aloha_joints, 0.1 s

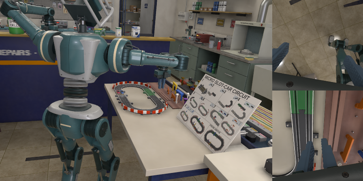R joints 80 64 -87 97 -95 84 -17, 460 -354 83, 0 0 -100, 77 -64 0, 16. L joints 13 129 -9 107 128 -85 8, 326 445 320, 0 0 -100, 0 -100 0, 110. Torso joints 430. Base. Camera -1078 -675 581, 90 29 -33, 33 -94 6
[0.223, 2.248, -0.153, 1.874, 2.235, -1.484, 0.144, 1.00, 1.390, 1.123, -1.518, 1.697, -1.660, 1.472, -0.296, 0.15, 0.430, 0.000, 0.000, 0.000]

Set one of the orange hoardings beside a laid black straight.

[0.222, 2.249, -0.153, 1.874, 2.235, -1.484, 0.145, 1.00, 1.380, 1.158, -1.505, 1.613, -1.652, 1.468, -0.248, 0.15, 0.430, 0.000, 0.000, 0.000]
